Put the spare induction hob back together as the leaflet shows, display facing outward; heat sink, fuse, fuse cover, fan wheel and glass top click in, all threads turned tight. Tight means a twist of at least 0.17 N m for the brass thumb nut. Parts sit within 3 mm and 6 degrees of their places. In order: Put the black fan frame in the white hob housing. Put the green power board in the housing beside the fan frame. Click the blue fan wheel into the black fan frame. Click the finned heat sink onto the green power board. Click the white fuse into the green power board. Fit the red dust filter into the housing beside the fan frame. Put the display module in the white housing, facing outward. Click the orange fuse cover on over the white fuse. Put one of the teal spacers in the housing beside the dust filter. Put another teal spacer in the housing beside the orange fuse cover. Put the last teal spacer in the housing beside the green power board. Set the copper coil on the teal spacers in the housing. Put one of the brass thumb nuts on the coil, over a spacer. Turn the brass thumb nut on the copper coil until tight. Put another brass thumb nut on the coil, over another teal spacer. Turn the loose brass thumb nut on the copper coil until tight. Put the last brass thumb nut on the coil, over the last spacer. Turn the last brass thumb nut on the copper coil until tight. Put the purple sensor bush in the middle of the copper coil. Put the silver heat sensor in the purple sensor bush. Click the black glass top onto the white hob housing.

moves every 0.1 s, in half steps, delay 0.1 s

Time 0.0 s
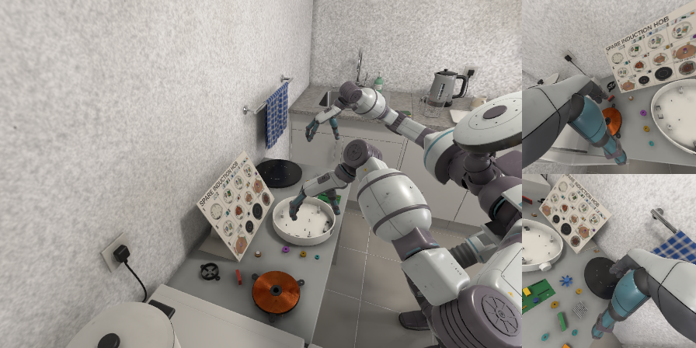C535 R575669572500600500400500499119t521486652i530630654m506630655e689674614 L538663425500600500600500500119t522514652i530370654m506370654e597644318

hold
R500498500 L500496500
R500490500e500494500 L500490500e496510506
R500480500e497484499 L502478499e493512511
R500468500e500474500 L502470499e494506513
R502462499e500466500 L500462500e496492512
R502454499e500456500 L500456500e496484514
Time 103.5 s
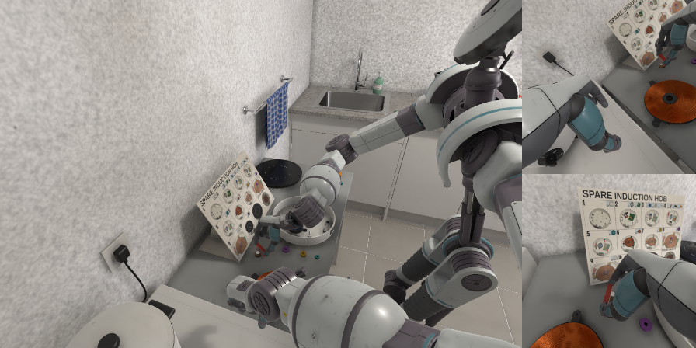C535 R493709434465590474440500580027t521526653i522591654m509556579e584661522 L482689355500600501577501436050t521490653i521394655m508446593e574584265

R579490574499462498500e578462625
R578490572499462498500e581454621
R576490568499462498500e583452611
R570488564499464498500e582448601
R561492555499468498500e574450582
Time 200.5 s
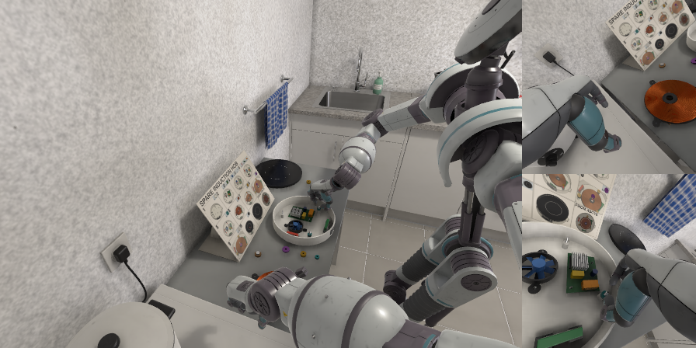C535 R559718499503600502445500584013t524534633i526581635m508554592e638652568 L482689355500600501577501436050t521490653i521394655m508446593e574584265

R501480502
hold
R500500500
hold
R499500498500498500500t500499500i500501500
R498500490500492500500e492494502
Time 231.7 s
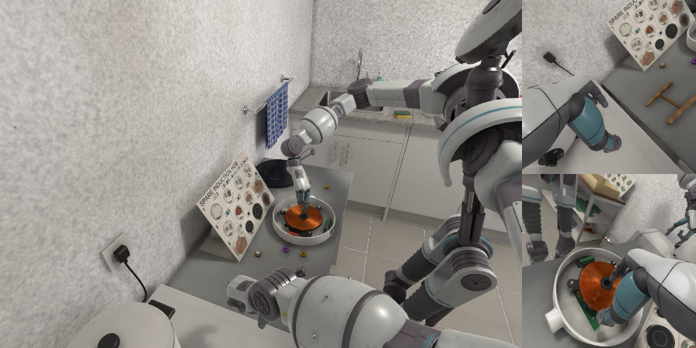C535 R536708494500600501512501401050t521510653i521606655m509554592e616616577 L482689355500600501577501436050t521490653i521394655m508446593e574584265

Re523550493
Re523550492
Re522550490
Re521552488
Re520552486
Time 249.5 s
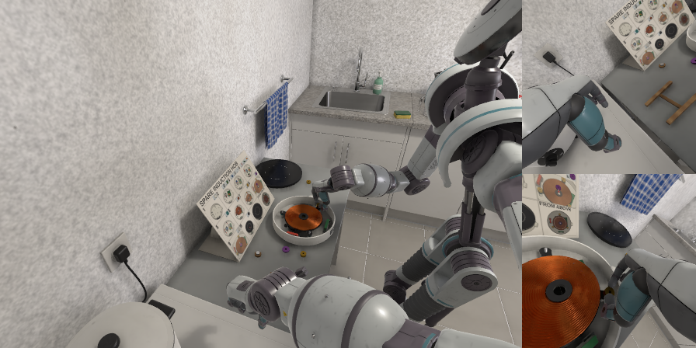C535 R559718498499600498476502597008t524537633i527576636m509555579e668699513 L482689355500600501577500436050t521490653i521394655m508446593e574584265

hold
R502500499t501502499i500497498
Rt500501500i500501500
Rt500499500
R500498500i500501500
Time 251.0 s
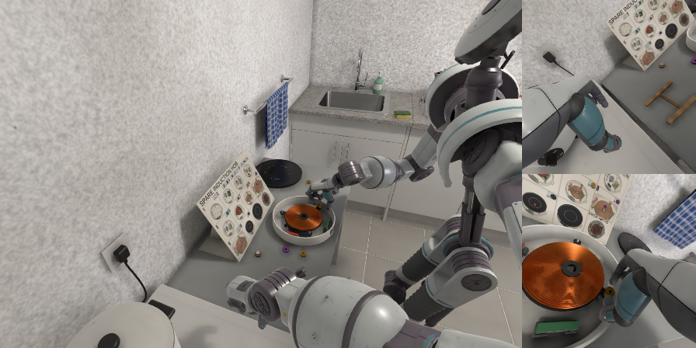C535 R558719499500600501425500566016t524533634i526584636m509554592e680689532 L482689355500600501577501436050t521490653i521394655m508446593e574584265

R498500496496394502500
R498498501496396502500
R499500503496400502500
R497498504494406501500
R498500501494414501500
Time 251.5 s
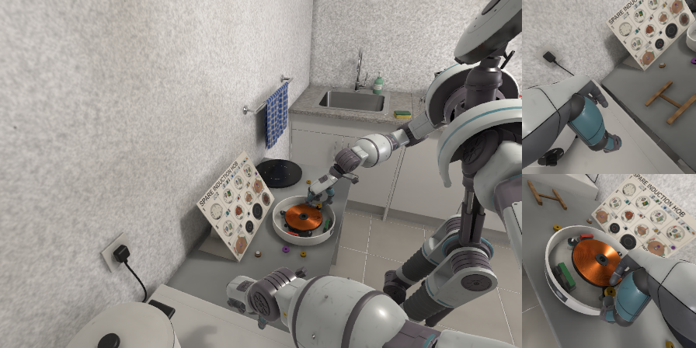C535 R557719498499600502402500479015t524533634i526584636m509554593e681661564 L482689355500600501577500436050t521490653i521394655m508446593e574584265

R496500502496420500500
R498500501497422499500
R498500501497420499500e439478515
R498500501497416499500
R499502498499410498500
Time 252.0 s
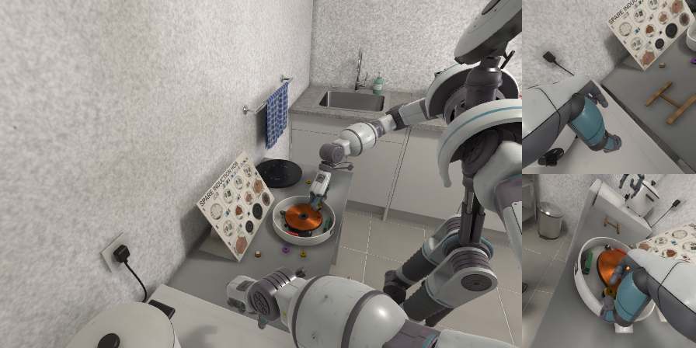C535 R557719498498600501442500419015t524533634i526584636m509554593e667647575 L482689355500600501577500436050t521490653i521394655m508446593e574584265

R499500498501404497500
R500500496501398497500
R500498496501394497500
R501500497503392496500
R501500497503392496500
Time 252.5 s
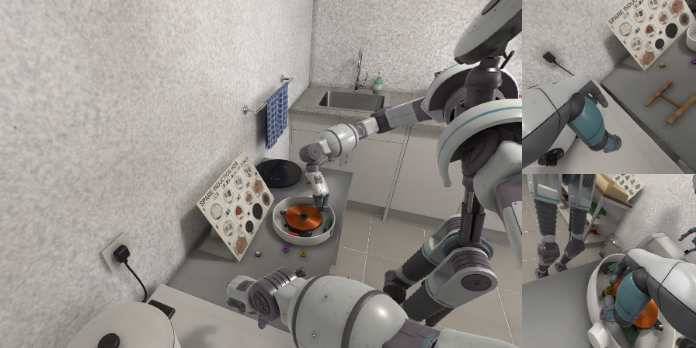C535 R557719497497600499523500403015t524533634i526584636m509554593e646650572 L482689355500600501577500436050t521490653i521394655m508446593e574584265

R502498499503412496500
R500498500503452496500
hold
hold
hold
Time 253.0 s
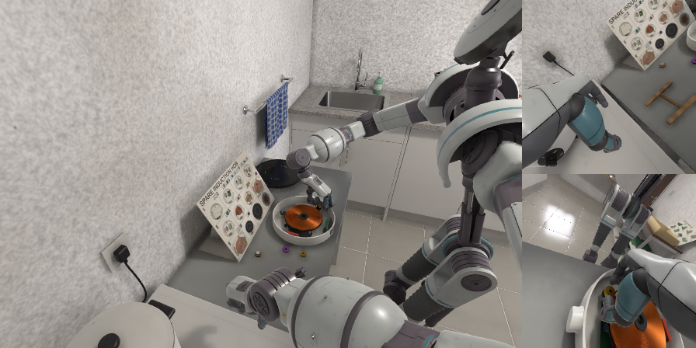C535 R557718496499600499574500433015t524533634i526584636m509554593e630651567 L481689355500600501577500436050t521490653i521394655m508446593e574584265

R500500500502506499500t500503500i500496500
R499500498500512500500t500505500i501494500
R500500500500510500500
Rt500498500i501494500
Rt500497499i500494499
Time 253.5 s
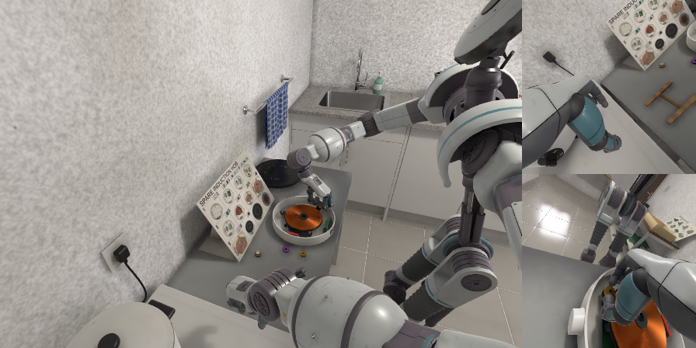C535 R557718496499600499570500428010t524536634i527579636m509554593e631651567 L482689355500600501577500436050t521490653i521394655m508446593e574584265

R500500500500508500500t500499499i500499499
R498500501500546500500t500502499i500499499m500500499e538496515
R496500502500586500500t500505499i500497498m500500496
R498500505497610499500t501505498i501495498
R501500506496614502500m500500496
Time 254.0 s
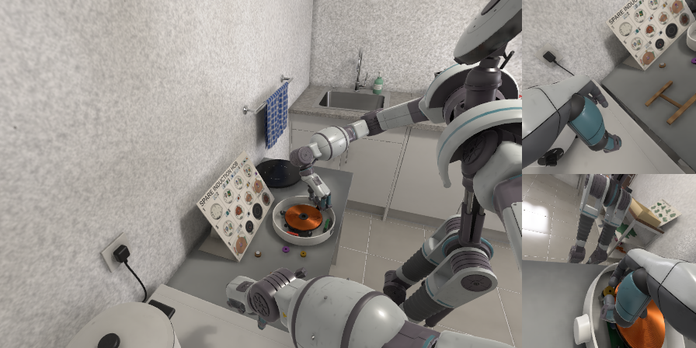C535 R557718496499600500554501416010t524535633i527576635m509554592e638650570 L481689355500600501577501436050t521490653i521394655m508446593e574584265

R501500506496610502500t501505498i501494498m500500496e612480527
R500500504497604504500m500500496
R502500504497594504500t501504499m500500496
R504500503497584504500m500500496
R504500503497578504500
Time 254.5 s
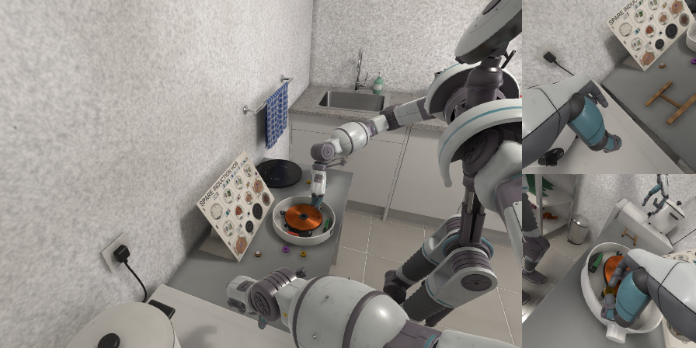C535 R557718497501600500455500411008t524537632i527576635m509554584e663647575 L482689355500600501577501436050t521490653i521394655m508446593e574584265

R504500503497576504500m500500496
R503500501499576503500
R504500500500576500500
R504500500500582500500m500502499
R504500500501592502500
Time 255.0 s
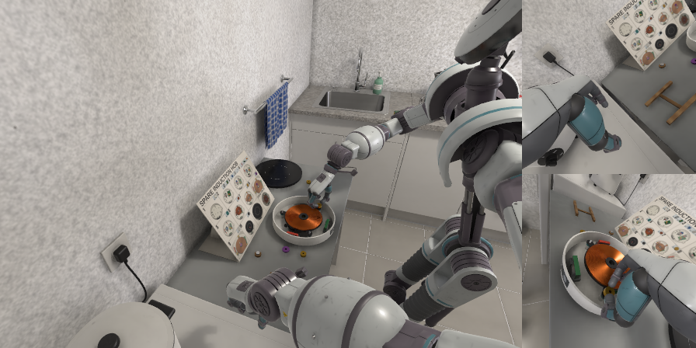C535 R557718498500600499409500459008t524537633i526576636m509554579e677653571 L482689355500600501577501436050t521490653i521394655m508446593e574584265

R504500500501602502500
R504500500503610501500
R504500500502614499500e487630358
R504500498504616498500
R504500498504616498500e442612337
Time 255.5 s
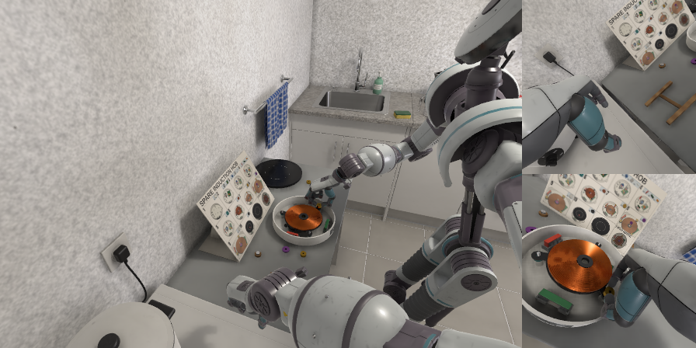C535 R558718499499600497407500537008t524537633i527576636m509556579e682680545 L482689355500600501577501436050t521490653i521394655m508446593e574584265

R503500496504618498500
R503500496503596496500e429564368
R502500495505554496500
hold
Rt501506498i501493497
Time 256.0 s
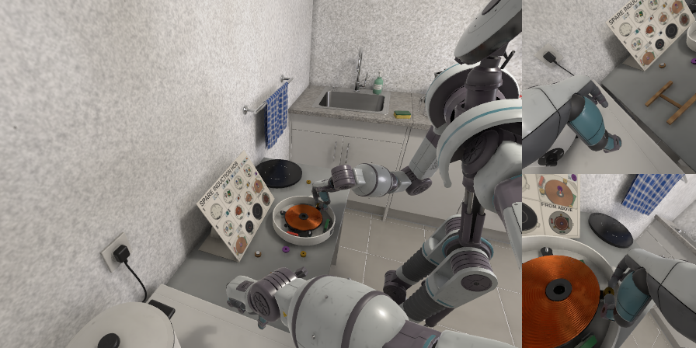C535 R559718498498600498476502597008t524537633i527575635m509556579e669699512 L481689355500600501577501436050t521490653i521394655m508446593e574584265

hold
Rt501503499i501496498
R499498498t500501500i500499500
Rt500499500i500501500
hold
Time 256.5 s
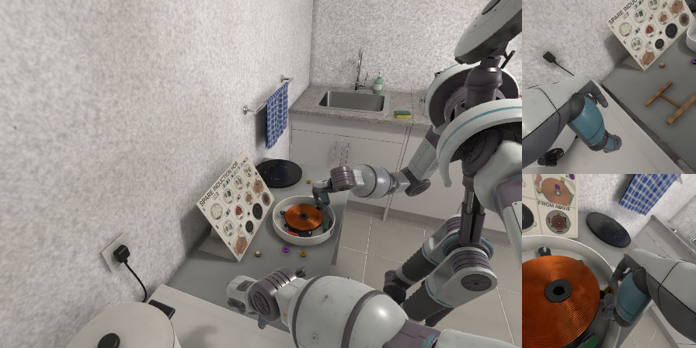C535 R559718498499600499477500597008t524537633i527575636m509556579e668700512 L482689355500600501577500436050t521490653i521394655m508446593e574584265

Rt500498500i500501500
Rt500498500i500502500
R500502500500502500500t500495500i499505500m500500501
R500504500500506500500t500496500i499506499m500499506e503508479
R501506502500488500500t500499500m500498509e518502496
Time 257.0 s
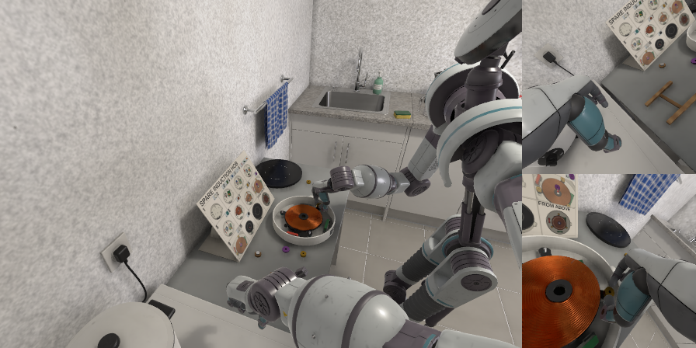C535 R559718498499600499478500597015t524533633i526580636m509556579e668700511 L482689355500600501577501436050t521490653i521394655m508446593e574584265

R498504501500446500500m500498509
R499502503501410502500i500501500m500500507e564444622
R500500504501396502500m500500505
R502500504498392501500
R499500498496392502500e546390651
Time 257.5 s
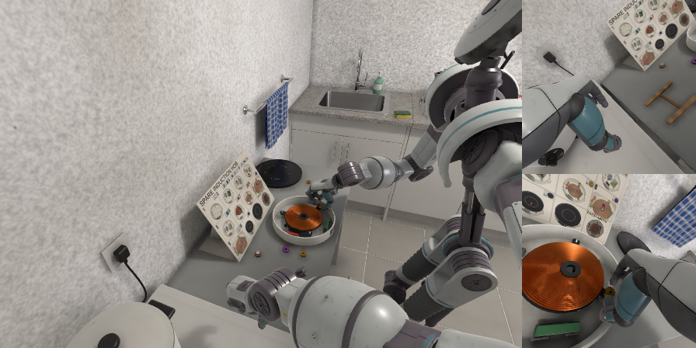C535 R558719499500600501426499568015t524533633i526583635m509554592e678692528 L482689355500600501577501436050t521490653i521394655m508446593e574584265

R497500499496392502500
R497500499496394502500
R500500500495398503500
R500500500494406501500
R499498503496412500500
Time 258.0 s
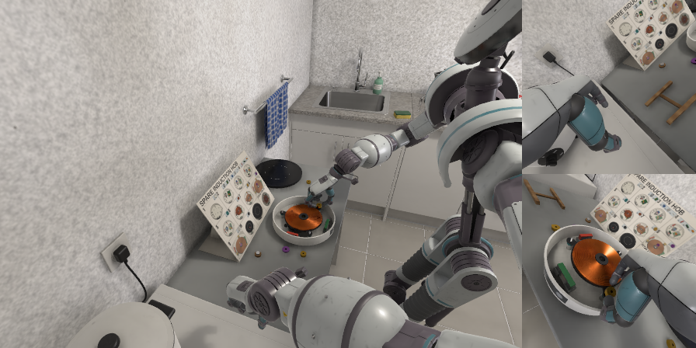C535 R557719498500600502402500481015t524533633i526583635m509554592e681664562 L482689355500600501577500436050t521490653i521394655m508446593e574584265

R496498502496416500500
R498500501496420500500
R498500501496422500500
R500500500497420499500
R497500499499418498500
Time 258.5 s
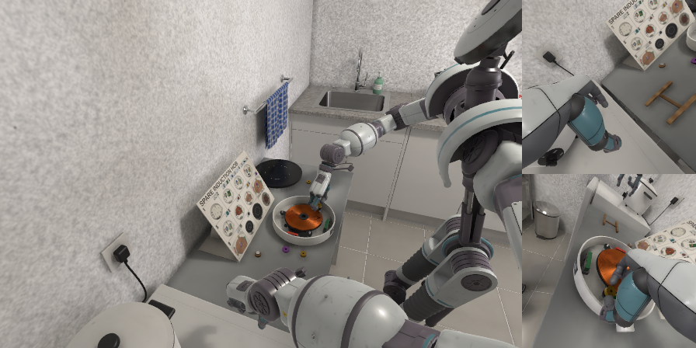C535 R557719498498600500439499421015t524533633i526583635m509554592e669647575 L482689355500600501577500436050t521490653i521394655m508446593e574584265

R498502496499412498500
R498500496499404498500
R500500496501396497500
R500500496501394497500
R503500496501392497500
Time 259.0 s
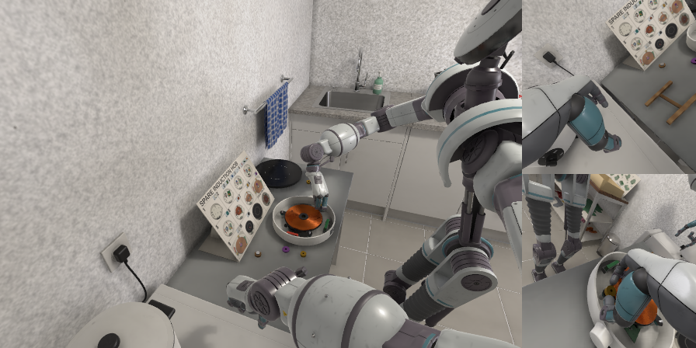C535 R557719497497600499518500402015t524533633i526583635m509554592e650648573 L482689355500600501577500436050t521490653i521394655m508446593e574584265

R504500498503392496500
R502498499503418496500
R499498498503460496500
hold
hold
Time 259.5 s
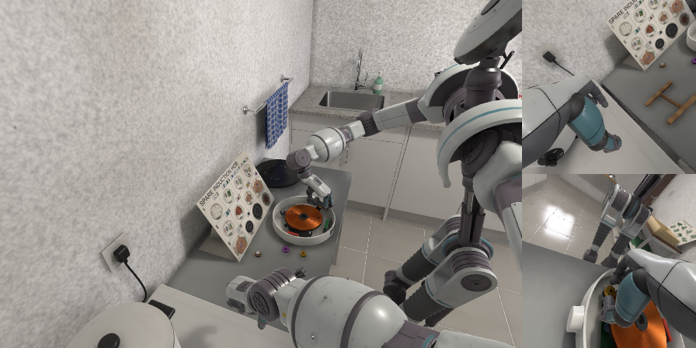C535 R557719496499600498574500433015t524533633i526583635m509554592e629650567 L481689355500600501577500436050t521490653i521394655m508446593e574584265

hold
hold
R500500500500506500500t500502500i500498500
R500500500500512500500t500504500i500495500
R500500500500510500500t500504500
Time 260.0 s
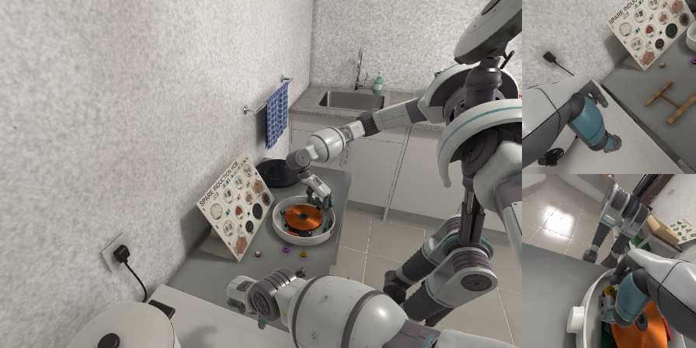C535 R557719496499600499573500432015t524533633i526583635m509554592e629650567 L482689355500600501577500436050t521490653i521394655m508446593e574584265

R500500500t500503500i501495500
Rt500498500i501495500
R500502500500508500500i500498500
R500502500500546500500t500501499i500499499
R499500503500586500500t500504499i500498498m500500497e581496526
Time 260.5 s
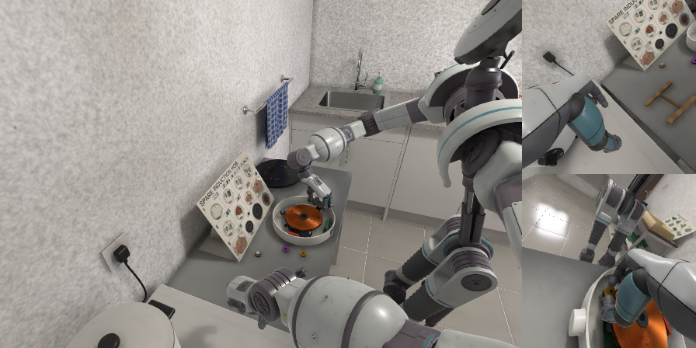C535 R557719496499600499566500425011t524534633i526577635m509554592e631650568 L482689355500600501577500436050t521490653i521394655m508446593e574584265

R498500505497610499500t501505499i501496498m500499496
R500498504496614502500m500500496
R500498504496608502500t501505498i501495498m500500496
R500498504497600504500m500500496e599478522
R502498504497592504500i501494498m500500496
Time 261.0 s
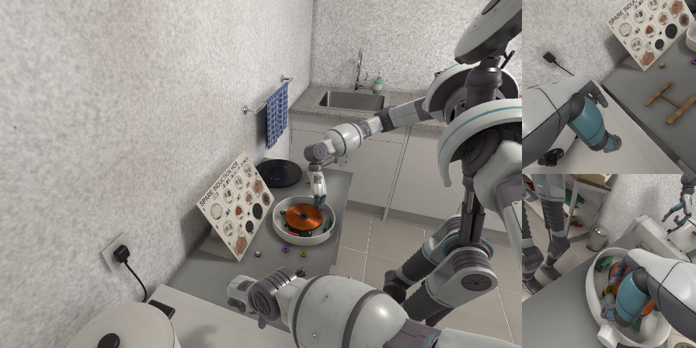C535 R557719497501600500479500402008t524536633i527576635m509554587e654649574 L482689355500600501577501436050t521490653i521394655m508446593e574584265

R502498504497584504500t501505499m500500496
R503498501497580504500
R503498501499576503500m500500496
R503498501499576503500
R503500501499576503500
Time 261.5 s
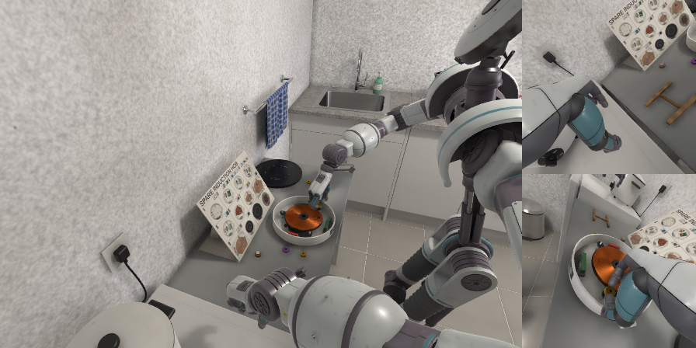C535 R557719498500600499419500441008t524537633i527576635m509554581e671648575 L482689355500600501577501436050t521490653i521394655m508446593e574584265

R504500500501582502500m500502499
R504498500501592502500
R504498500501602502500
R502498499503608501500e511622382
R502500499502614499500
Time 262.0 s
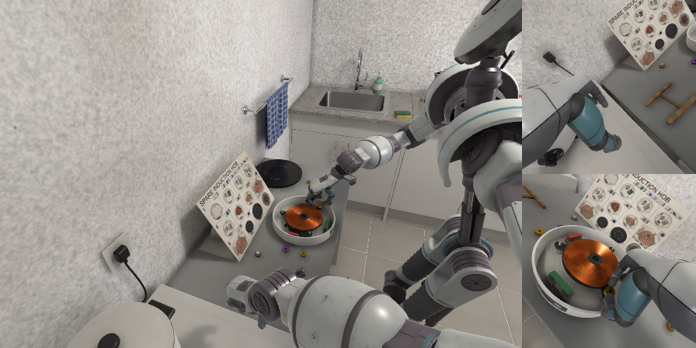C535 R558719499499600497401500516008t524537633i527576635m509556579e682666560 L482689355500600501577501436050t521490653i521394655m508446593e574584265

R502500499504616498500e465626349
R504502498504616498500
R504502498505616497500e428600337
R503502496503600496500
R502502495503558496500
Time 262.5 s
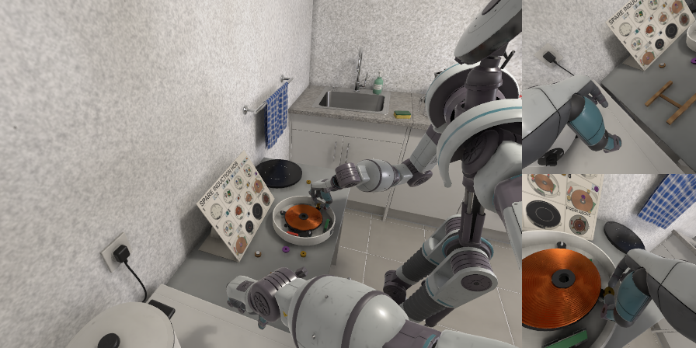C535 R559719498498600498461501592009t524536633i527575635m509556579e674695523 L482689355500600501577501436050t521490653i521394655m508446593e574584265

hold
hold
hold
R500502500t501503499i500497499
R500500500t500501500i500499500
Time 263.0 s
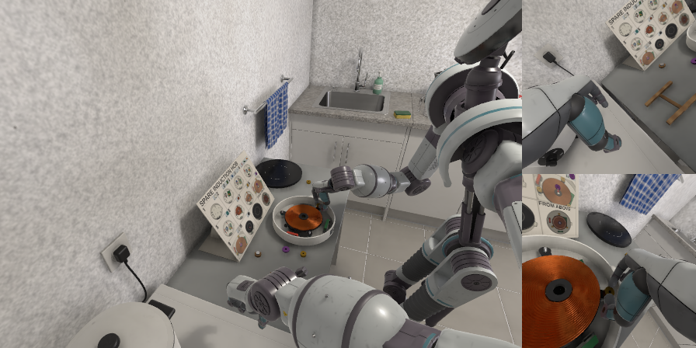C535 R559719498499600499476501597008t524537633i527576635m509556579e669700512 L482689355500600501577500436050t521490653i521394655m508446593e574584265

Rt500499500i500501500
hold
Rt500498500i500502500
R499500498500502500500t500498500i500502500
R499502498500506500500t500496500i499505500m500499504e497504484
R500504500500502500500t500498500i499505500m500500507e505506478
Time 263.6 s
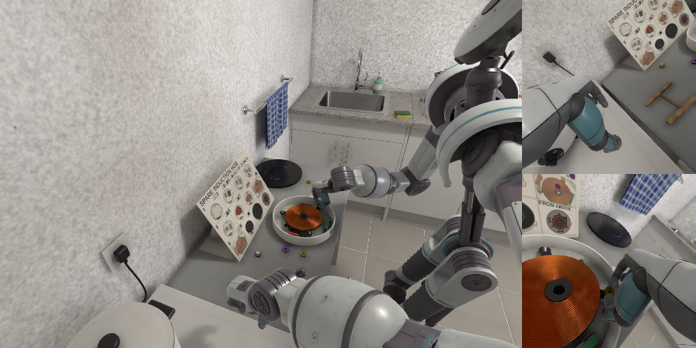C535 R559719498499600499477501597011t524535633i527578635m509556579e668700512 L482689355500600501577500436050t521490653i521394655m508446593e574584265

R499504503502464499500m500500507
R499502503502422499500m500500507
R500500504501398502500m500499506e568430640
R501500502499394503500m500499505
R500500500498392501500e552394653
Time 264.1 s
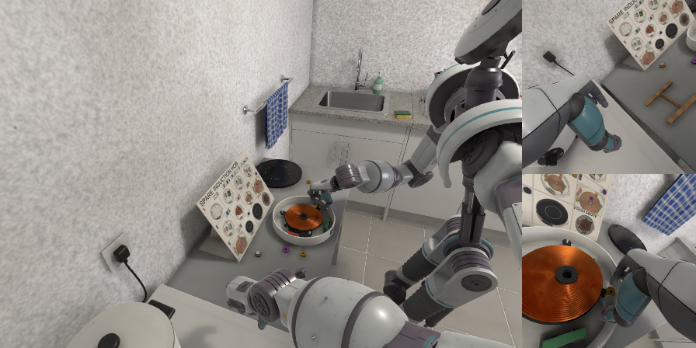C535 R558719498500600500439500579015t524533633i526582635m509555590e676693525 L482689355500600501577501436050t521490653i521394655m508446593e574584265

R497500499496392502500
R497500499496394502500
R500502500495396503500
R499498503495402503500
R499498503494410501500
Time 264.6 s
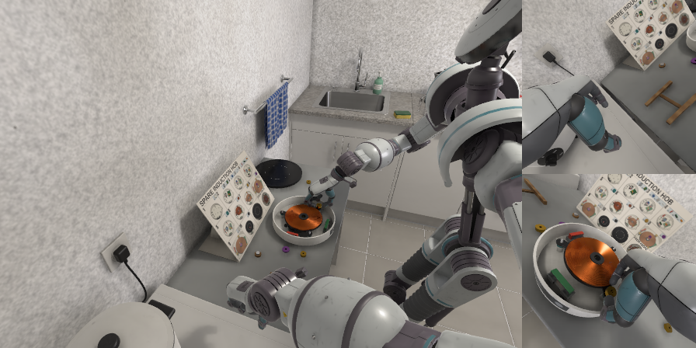C535 R558720498500600502400500506014t524533633i526583635m509554592e682666559 L482689355500600501577500436050t521490653i521394655m508446593e574584265

R498500501496416500500
R498500501497420499500
R498500501497420499500
R498502501497420499500
R498502501497420499500
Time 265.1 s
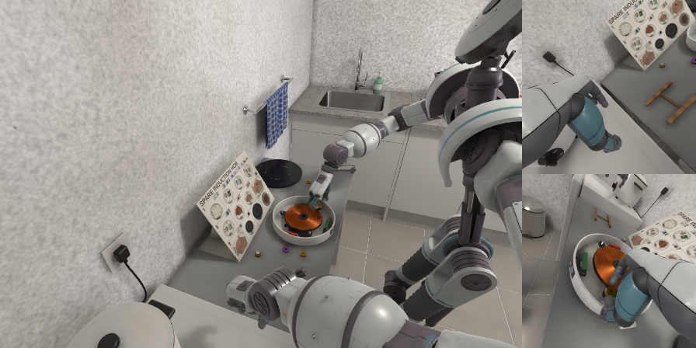C535 R557719498499600501430500429014t524534633i526583635m509554592e670647575 L482689355500600501577500436050t521490653i521394655m508446593e574584265

R499502498499416498500
R499502498499406498500t500500501
R500502496498398496500
R500500496500394496500
R500500496503392496500
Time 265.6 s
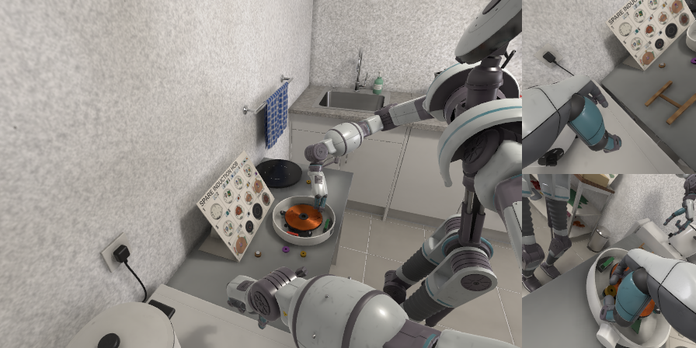C535 R557719497498600499501499400014t524534633i526583635m509554592e652647574 L482689355500600501577500436050t521490653i521394655m508446593e574584265

R501498497504392498500
R501498497503406496500
R502498499503444496500
hold
R503500501501496497500
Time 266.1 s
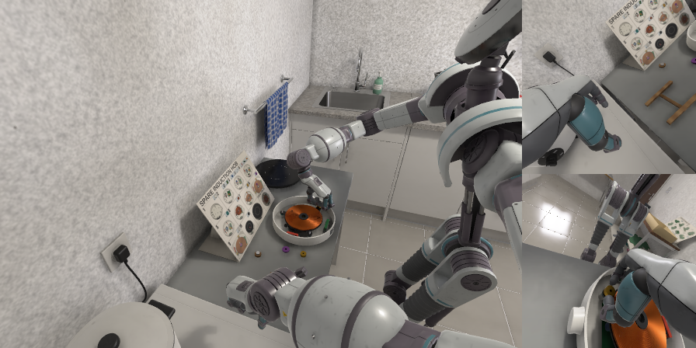C535 R557719496498600498571500430014t524534634i526583635m509554592e630649567 L482689355500600501577500436050t521490653i521394655m508446593e574584265

hold
hold
R498500501502506499500t500502499i500498500
R498500501500512500500t500505499i500496500
R500500500500510500500t500505500i500496501
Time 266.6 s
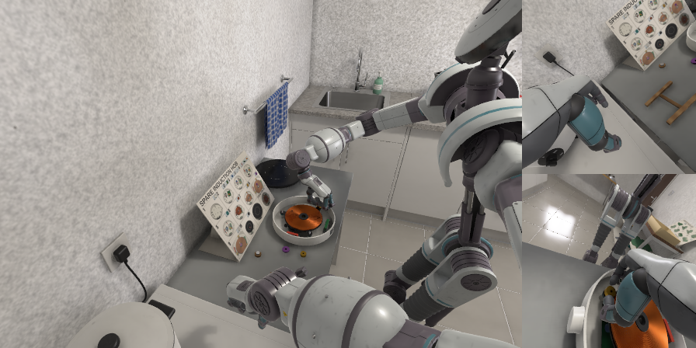C535 R558719496499600499574500432014t524534634i526582635m509554592e629649567 L482689355500600501577500436050t521490653i521394655m508446593e574584265

Rt500499500i500496500
Ri500495500
R502500499500508500500t500499499i500499499
R498500501500546500500t501503499i501498499m500500499
R497502504500588500500t501506498i501497498m500499496
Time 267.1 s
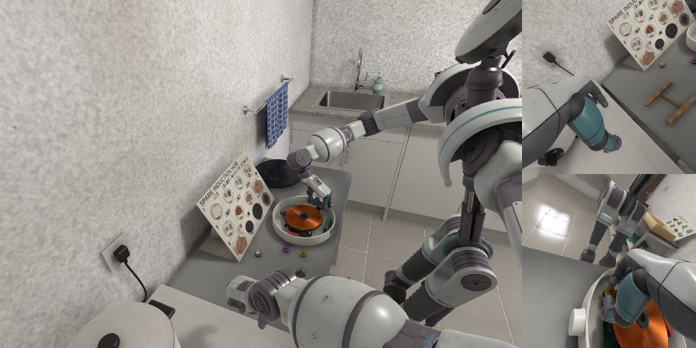C535 R558719496499600499568500427011t524534633i526577635m509554592e630650567 L482689355500600501577500436050t521490653i521394655m508446593e574584265

R500502504498610501500e606492534
R500500504496614502500t501506499i500496499m500500496
R500498504496608502500m500500496
R502498504497600504500i500495499m500500496
R502498504497592504500i501495498m500500496
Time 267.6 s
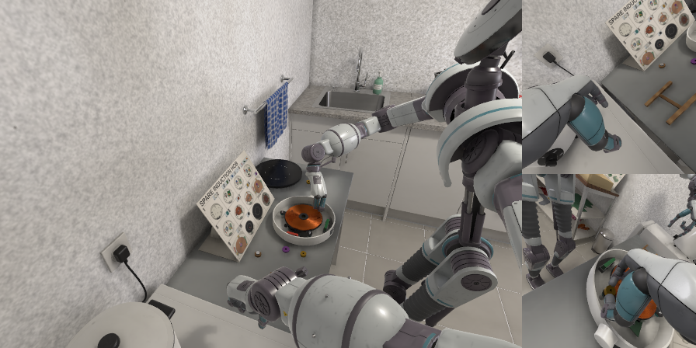C535 R557719497501600500488500401008t524537633i526577635m509554587e653648574 L482689355500600501577501436050t521490653i521394655m508446593e574584265

R503498501497584504500t501505498i501494498m500500496
R503498501497578504500
R503498501499576503500m500501497
R503500501499576503500
R504500498501576502500
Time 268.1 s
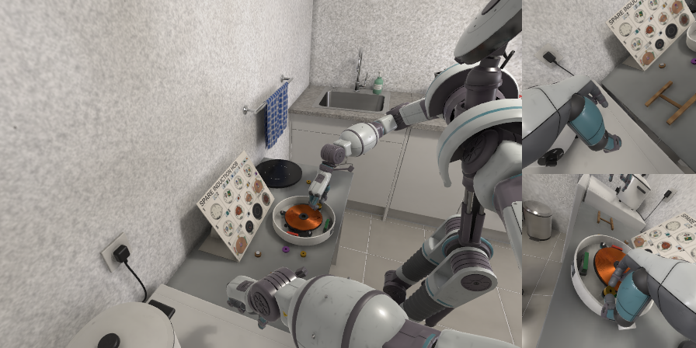C535 R557719498500600499428500431007t523537633i526576636m509554582e671648575 L482689355500600501577501436050t521490653i521394655m508446593e574584265

R504498498501582502500m500501498
R502498499501592502500
R503498501501602502500e530606409
R504498500503608501500
R502498499504614500500
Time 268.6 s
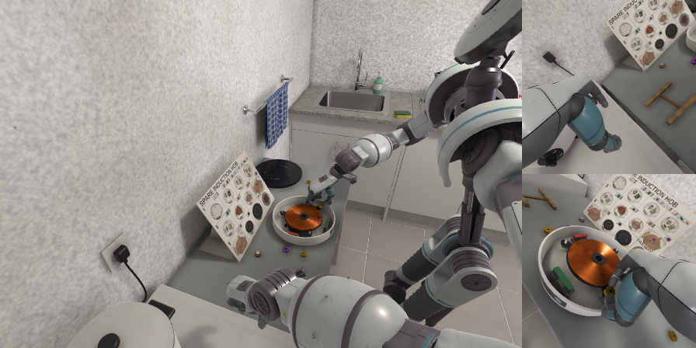C535 R558719498500600497400500507008t523537633i526576636m509556578e682666560 L482689355500600501577501436050t521490653i521394655m508446593e574584265

R502500499504616498500e466628346
R504500498504618498500
R503500496504616498500e428596337
R502500495505600496500
R500500496505558496500
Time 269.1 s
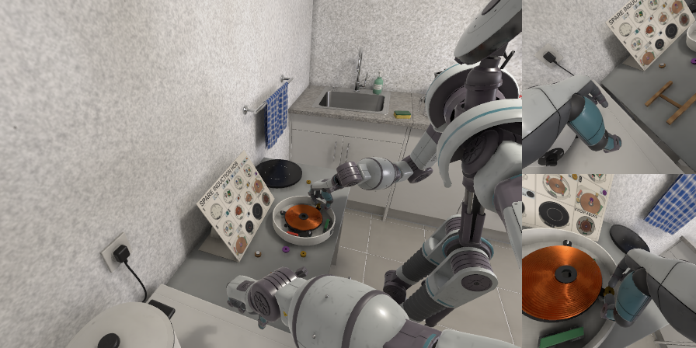C535 R559719498498600497453502588008t524537633i526575635m509556578e674695523 L482689355500600501577501436050t521490653i521394655m508446593e574584265

hold
R500502500
R500502500502500499500
Rt501503499i501497498
R500500500t500501500i500499500
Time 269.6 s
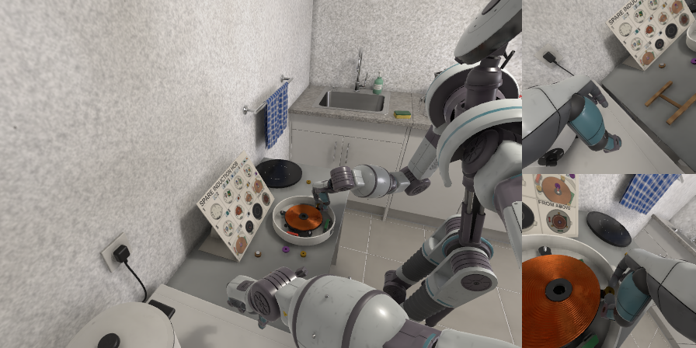C535 R559719498499600499477501597008t524537633i526576636m509556578e668699512 L482689355500600501577501436050t521490653i521394655m508446593e574584265

Rt500499500i500501500
hold
Rt500498500i500501500
Rt500498500i500502500
R500500500500502500500t500496500i499504500
R498502501500506500500t500497500i499505500m500499502e499508478
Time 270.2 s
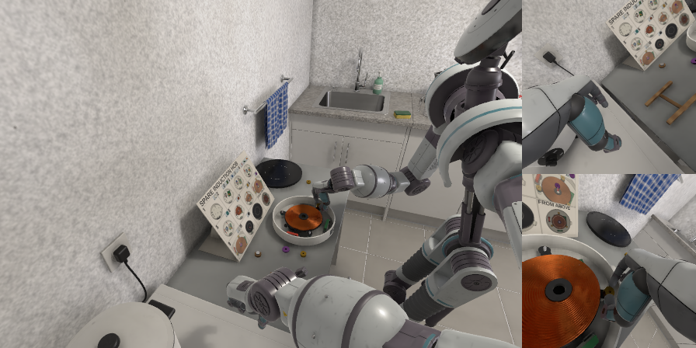C535 R559719498499600499477501597010t524536633i526578636m509556578e668699512 L482689355500600501577500436050t521490653i521394655m508446593e574584265

R498502501500492500500t500499501m500499507e512504488
R498502501500450500500m500499510e541478549
R499500503501414502500m500499509
R502502504501396502500m500500507e569422647
R501502502499392503500
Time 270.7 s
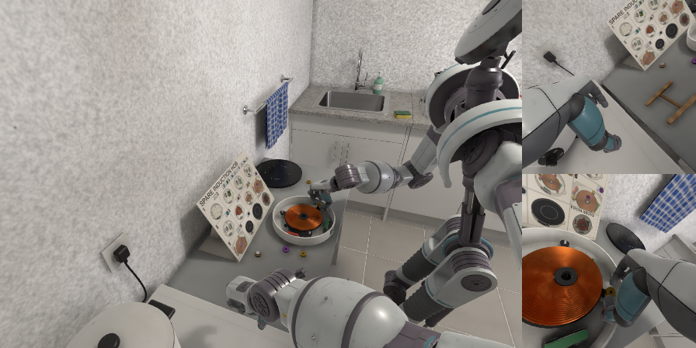C535 R558719498500600500450500586014t524534634i526583636m509554588e674696520 L481689354500600501577501436050t521490653i521394655m508446593e574584265

R498500501498392501500
R497498499496394502500m500500501e528380646
R497500499496394502500
R500500500495396503500
R500500500494404501500
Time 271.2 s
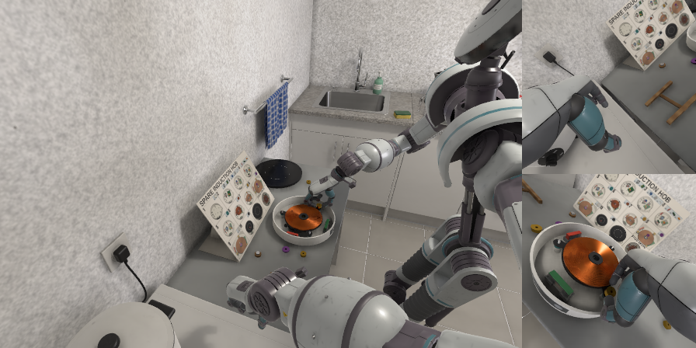C535 R557720498500600502400500500014t524534634i526583636m509554592e682670556 L482689355500600501577500436050t521490653i521394655m508446593e574584265

R499500503494412501500
R497500504496418500500
R497502504496422500500
R498502501497422499500t500499500
R498502501497420499500
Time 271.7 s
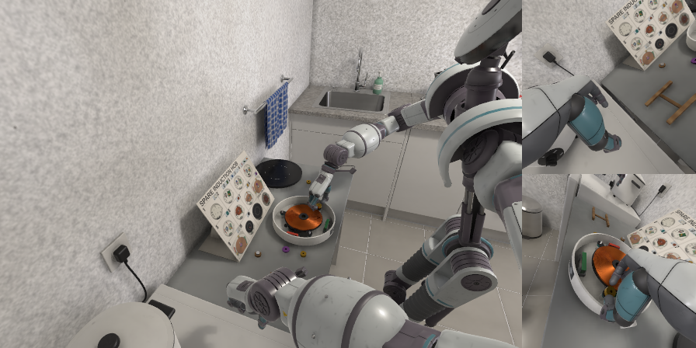C535 R557719498499600501427500431013t524535633i526583636m509554592e672648574 L482689355500600501577500436050t521490653i521394655m508446593e574584265

R500502500497418499500
R499502498497414499500
R500502496499404498500
R498502496501396497500
R500502496501392497500
